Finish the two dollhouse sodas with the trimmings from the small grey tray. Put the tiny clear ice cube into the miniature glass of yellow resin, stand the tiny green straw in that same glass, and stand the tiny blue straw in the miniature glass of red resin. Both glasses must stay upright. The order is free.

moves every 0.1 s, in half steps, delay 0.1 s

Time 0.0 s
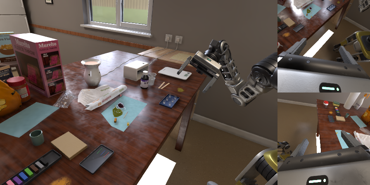C527 R555562395438549439421462548110e635590426 L541551282493562578599512499110e595560212

hold
R495500495
R485502490
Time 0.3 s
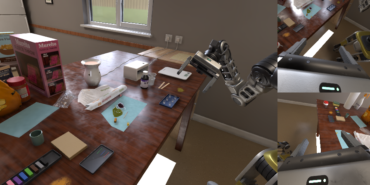C527 R555562394438549439421462548110e635590426 L541551282493562578599512499110e595560212

R469506479
R452510467
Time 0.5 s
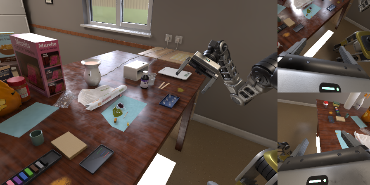C527 R551562392439549438421462548110e633589428 L541551282493562578599512499110e595560212

R435514457498504498500
R424518451499508494500
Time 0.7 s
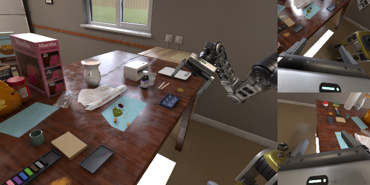C527 R545564387438550439421463549110e629587431 L541551282493562578599512499110e595560212

R420520448497512492500
R422522451495516489500
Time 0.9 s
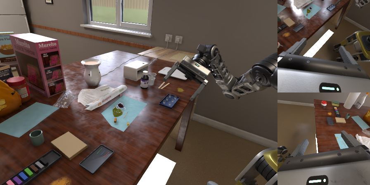C527 R536566381438552441422466552110e622583436 L541551282493562578599512499110e595560212

R422524451496518487500
R420524448494518487500
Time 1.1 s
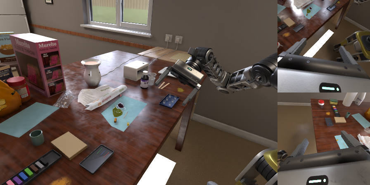C527 R528569375437554444424471558110e613577441 L541551282493562578599512499110e595560212

R428522453493516489500
R443520464495514491500e432424527
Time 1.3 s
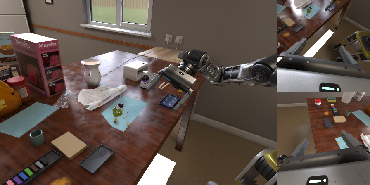C527 R520572370436556447426475563110e603569444 L541551282493562578599512499110e595560212

R454518469497512492500e438416522
R458516472497510492500e439412514
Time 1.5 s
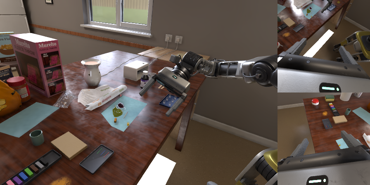C527 R515574366436558449428478566110e596560446 L541551282493562578599512499110e595560212

R462512481497508493500e451450501
R469510488499508496500e463506489
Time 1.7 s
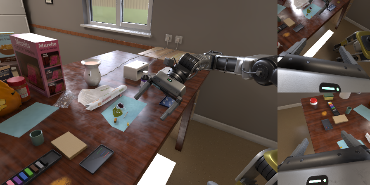C527 R511576364436559451430481569110e591553446 L541551282493562578599512499110e595560212

R474510486499506496500
R474510482499506496500
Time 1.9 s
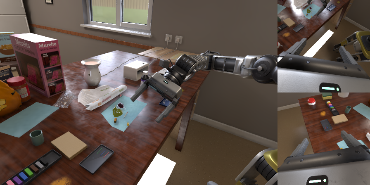C527 R508577362436560452431482570110e587558444 L541551282493562578599512499110e595560212

R474512482499506496500
R474512484499506496500
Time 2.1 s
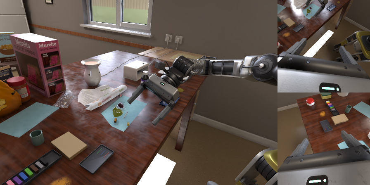C527 R505578360436561453433484572110e583564440 L541551282493562578599512499110e595560212

R457520476497510493500
R437532461495516489500
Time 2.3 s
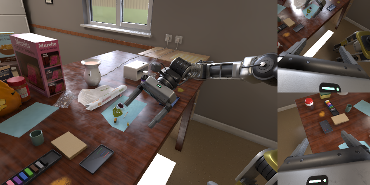C527 R501580357436562455435486574110e579569436 L541551282493562578599512499110e595560212

R428540451494520485500
R430544454494520483500
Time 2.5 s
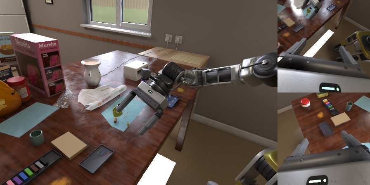C527 R493585352436565458440491579110e571576426 L541551282493562578599512499110e595560212

R439544461494520485500
R450542469496516487500
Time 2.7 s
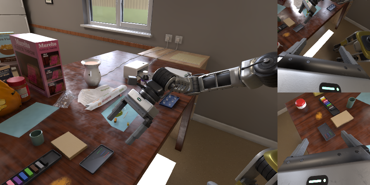C527 R486589347437568462445497584110e565579417 L541551282493562578599512499110e595560212

R467534479497512492500
R481524489499508496500
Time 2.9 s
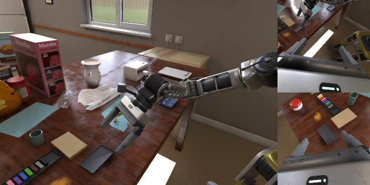C527 R482593344438570464449499586110e563581412 L541551282493562578599512499110e595560212

R490512497
hold
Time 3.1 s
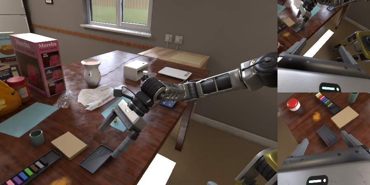C527 R481595343438570465450500587110e562581411 L541551282493562578599512499110e595560212

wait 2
R500500500
hold
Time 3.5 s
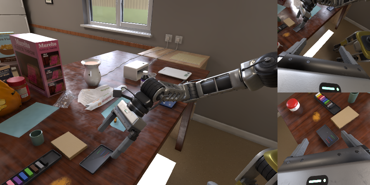C527 R481595343438570465450500587110e562582411 L541551282493562578599512499110e595560212

hold
R498502500500502500460
R494504499500506500460
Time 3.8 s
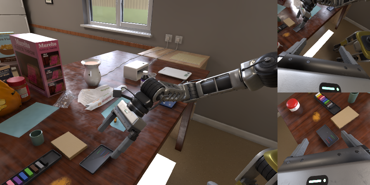C527 R481595343438570465451500587096e562582411 L541551282493562578599512499110e595560212

R488510498498512500460
R480516497498516500460
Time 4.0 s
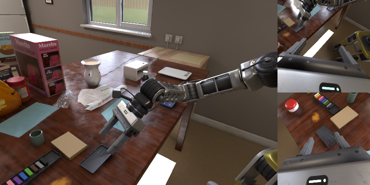C527 R479596343436570467455500589056e562582409 L541551282493562578599512499110e595560212

R474524496500520500460
R471530494500524500500
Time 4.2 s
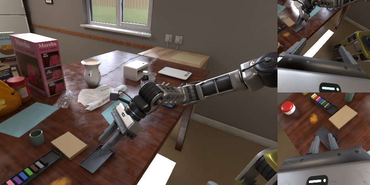C527 R477599343434570472461500592016e561584406 L541551282493562578599512499110e595560212

R473532494500524502500
R478530497500518502500
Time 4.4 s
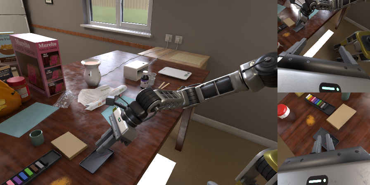C527 R473602342432570478470500595016e560585402 L541551282493562578599512499110e595560212

R486522500500512500500
R490514501500508500500
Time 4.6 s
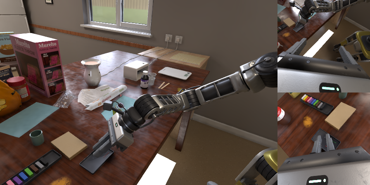C527 R472605342431570482475500597016e560586400 L541551282493562578599512499110e595560212

hold
hold
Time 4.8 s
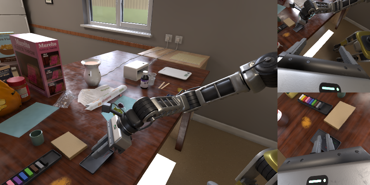C527 R471606342430570483476500597016e560586399 L541551282493562578599512499110e595560212

hold
R500500500
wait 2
R498502500500500500495
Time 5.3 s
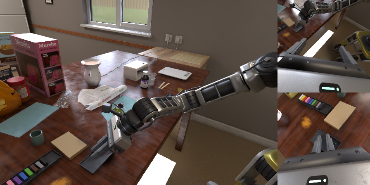C527 R471606342430570483476500597016e560586399 L541551282493562578599512499110e595560212

R494504497
R492506497
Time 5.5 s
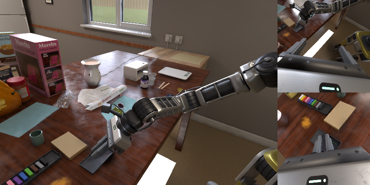C527 R471606341430570483476500597011e560586399 L541551282493562578599512499110e595560212

R492510497
R492512499
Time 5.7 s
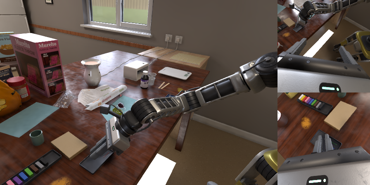C527 R470607341430570483476500597011e559586398 L541551282493562578599512499110e595560212

R494510499
R498508498
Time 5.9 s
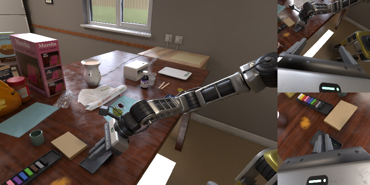C527 R469608341430570483476500597011e559587398 L541551282493562578599512499110e595560212

hold
R500502500
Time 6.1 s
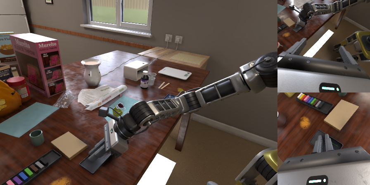C527 R469609341430570483476500597011e559587397 L541551282493562578599512499110e595560212

hold
hold
R500500500500500500497
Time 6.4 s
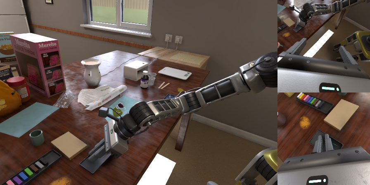C527 R469609341430570483476500597011e559587397 L541551282493562578599512499110e595560212

hold
R500500500500500500497
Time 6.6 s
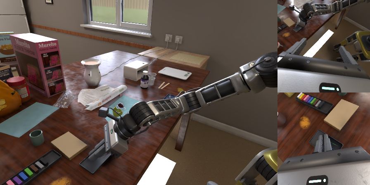C527 R469609341430570483476500597006e559587397 L541551282493562578599512499110e595560212

hold
hold
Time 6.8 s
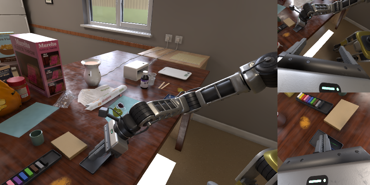C527 R469609341430570483476500597003e559587397 L541551282493562578599512499110e595560212

hold
R503494505
R509488511500496500507
R517480525502490498500
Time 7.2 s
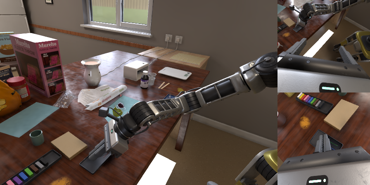C527 R469608341430569482476500597003e560587399 L541551282493562578599512499110e595560212

R525474536502488498500
R533470549500484498500
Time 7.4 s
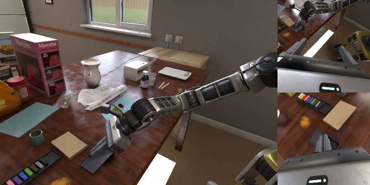C527 R471606345431570480471499596003e561585404 L541551282493562578599512499110e595560212

R542472558500482498500
R546476563500482498500
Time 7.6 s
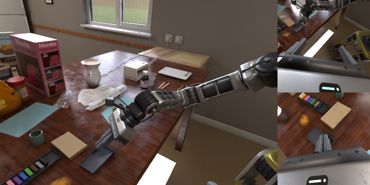C527 R475602351433570476466500594003e565583413 L541551282493562578599512499110e595560212

R547482565500484498500
R547488567500484498500
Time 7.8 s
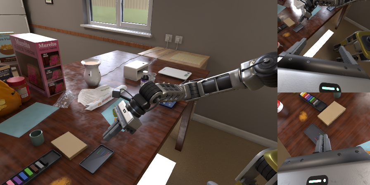C527 R480600358435571472460500591003e569580422 L541551282493562578599512499110e595560212

R547494567500484498500
R549498569500484498500
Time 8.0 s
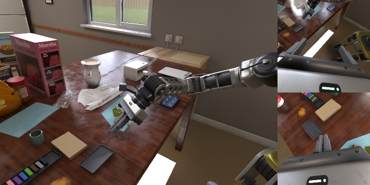C527 R486599366437571468454500589003e575575430 L541551282493562578599512499110e595560212

R551500570500482498500
R551504570503482496500
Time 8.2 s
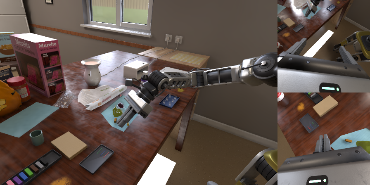C527 R491599374440572464449500586003e583568438 L541551282493562578599512499110e595560212

R547508567503482496500
R539510554500484498500
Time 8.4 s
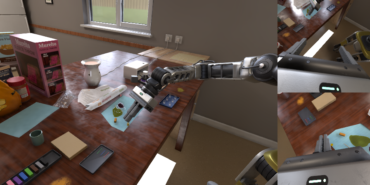C527 R496599381443573461443500582003e588557445 L541551282493562578599512499110e595560212

R531510541500488498500
R522512529500490498500
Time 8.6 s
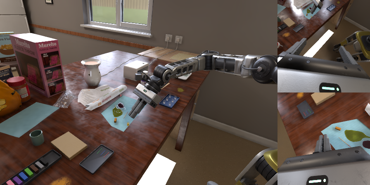C527 R500600387446573458438500579003e591545448 L541551282493562578599512499110e595560212

R515510520e490412499 Le500502500
R508506515500498500500e498456498
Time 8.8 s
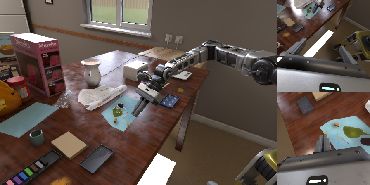C527 R502601390448573456435500576003e590534447 L541551282493562578599512499110e595560212

R505502509e498484498
Re502496500
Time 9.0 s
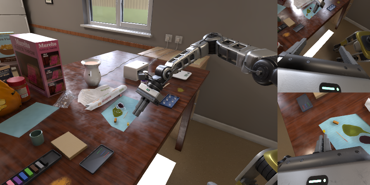C527 R503602391448573456435500576003e590532447 L541551282493562578599512499110e595560212

hold
hold
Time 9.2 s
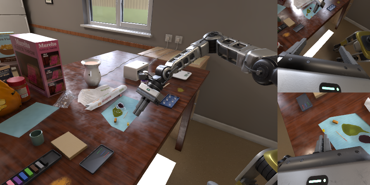C527 R503602392448573456435500576003e590532447 L541551282493562578599512499110e595561212

hold
R495500495
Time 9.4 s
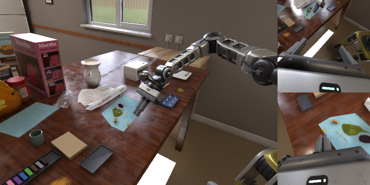C527 R503602392448573456435500576003e590532447 L541551282493562578599512499110e595561212

R491502491
R485504490
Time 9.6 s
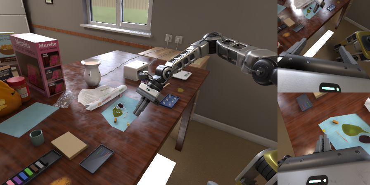C527 R502602391448573456435500576003e590537448 L541551282493562578599512499110e595561212

R478506487
R472506482
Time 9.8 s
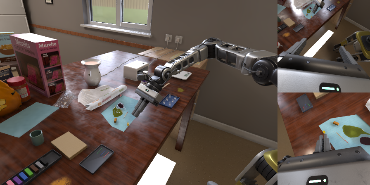C527 R501602389448573456435500576003e591550447 L541551282493562578599512499110e595561212

R471506478
R478508481
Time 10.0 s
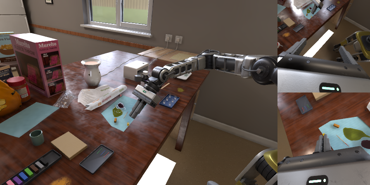C527 R497603387448573456435500576003e589559444 L541551282493562578599512499110e595561212

R486508488
R493508493
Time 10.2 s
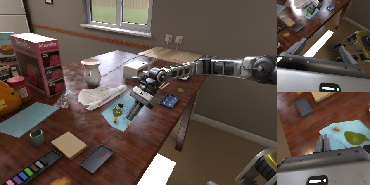C527 R495604385448573456435500576003e587562443 L541551282493562578599512499110e595561212

R496506497
R498504500
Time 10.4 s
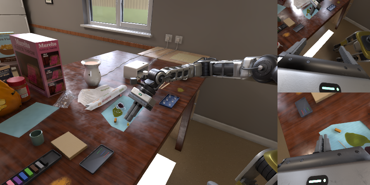C527 R495605384448573456435500576003e587563442 L541551282493562578599512499110e595561212

R500502500
hold
